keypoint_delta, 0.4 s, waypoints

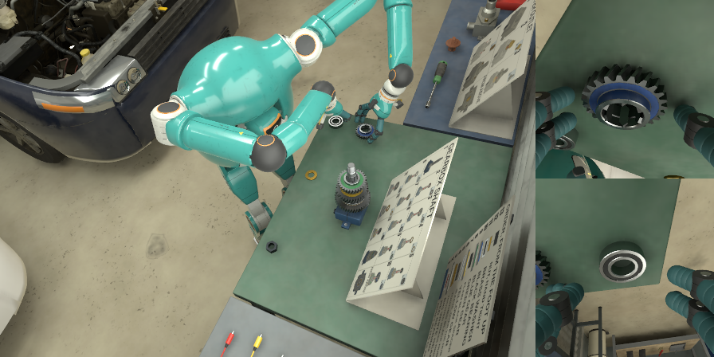R 32 1043 995, 12 89 43, -89 -9 44, 67, tips 0 -42 146, 12 42 147, -12 41 147. L 136 1087 956, -45 89 -5, 24 7 -97, 80, tips 0 49 146, 12 -48 147, -12 -48 147. Base. Camera 1907, -15 80 58, 98 19 0

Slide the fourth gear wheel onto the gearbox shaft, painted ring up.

R500500500504500498496500502t500500500i500500499m500501500 L500500500494498526507502473t500482498i500528497m500499500 B500500500
